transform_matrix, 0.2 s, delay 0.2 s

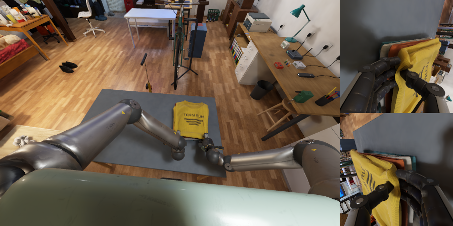R 476 -210 85, 72 0 -69, -69 1 -72, 6, tips 0 -13 144, 23 8 146, 0 11 147, -23 8 146. L 477 -25 86, 72 -1 -69, 69 -2 72, 5, tips 0 15 144, 23 -2 145, 0 -7 147, -23 -1 146. Base. Head 5 55. Camera 127 4 876, 57 5 -82, 9 -100 0
right matrix: -0.008 -0.695 0.719 0.476 -1.000 0.008 -0.003 -0.210 -0.003 -0.719 -0.695 0.085; gripper: 0.006; thumb: 0.000 -0.013 0.144; index: 0.023 0.008 0.146; middle: 0.000 0.011 0.147; ring: -0.023 0.008 0.146
left matrix: 0.019 0.691 0.722 0.477 1.000 -0.017 -0.010 -0.025 0.005 0.722 -0.692 0.086; gripper: 0.005; thumb: 0.000 0.015 0.144; index: 0.023 -0.002 0.145; middle: 0.000 -0.007 0.147; ring: -0.023 -0.001 0.146
base: 0.000 0.000 0.000
head: 0.088 0.958

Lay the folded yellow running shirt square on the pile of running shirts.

right matrix: -0.007 -0.695 0.719 0.476 -1.000 0.008 -0.003 -0.211 -0.003 -0.719 -0.695 0.085; gripper: 0.049; thumb: 0.000 -0.034 0.145; index: 0.023 0.032 0.147; middle: 0.000 0.032 0.147; ring: -0.023 0.032 0.146
left matrix: 0.018 0.691 0.722 0.477 1.000 -0.016 -0.010 -0.025 0.005 0.722 -0.692 0.086; gripper: 0.048; thumb: 0.000 0.034 0.145; index: 0.023 -0.031 0.146; middle: 0.000 -0.031 0.146; ring: -0.023 -0.032 0.146
